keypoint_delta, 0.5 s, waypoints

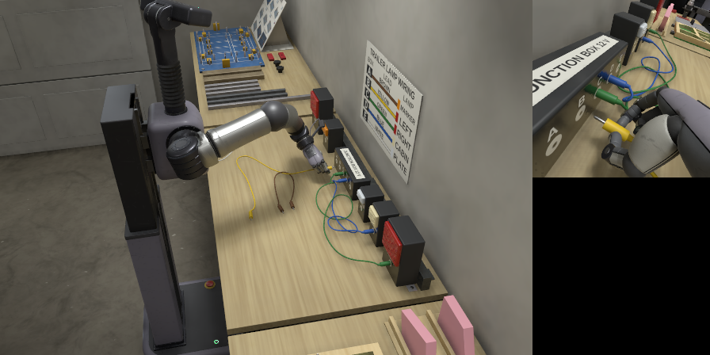R 185 993 1405, 53 85 7, 12 0 -99, 2, tips 15 28 90, 15 47 92, 5 39 52, -9 37 46. Base. Camera 1845, -2 59 81, 100 4 0

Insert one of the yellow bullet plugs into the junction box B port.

R522492502468516494467516503t501511495i502490494m500499501r500499501 B500500500
